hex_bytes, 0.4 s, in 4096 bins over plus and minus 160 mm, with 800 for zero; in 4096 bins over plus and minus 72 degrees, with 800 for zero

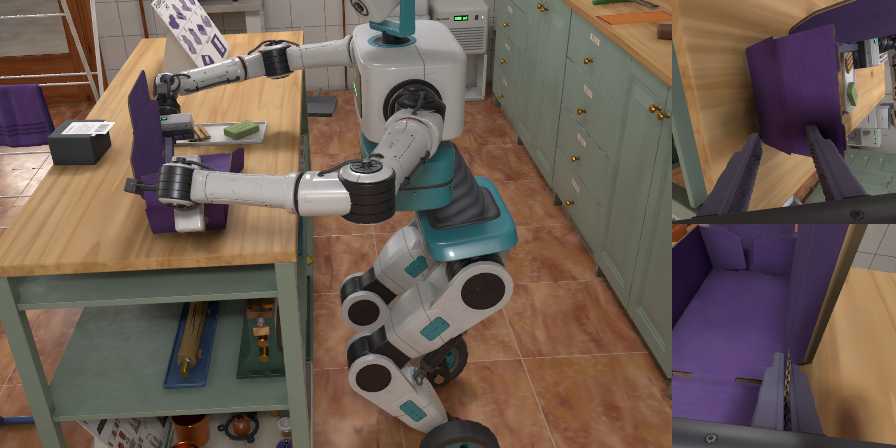R -424 741 1524, 7 57 -82, -100 3 -6, 2. L -290 665 1255, -7 57 82, -4 -82 57, 51. Base. Camera 762, -2 50 87, 100 4 0

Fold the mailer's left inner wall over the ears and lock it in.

800800800800800800FF77FD952A237BD8027F798F800800800
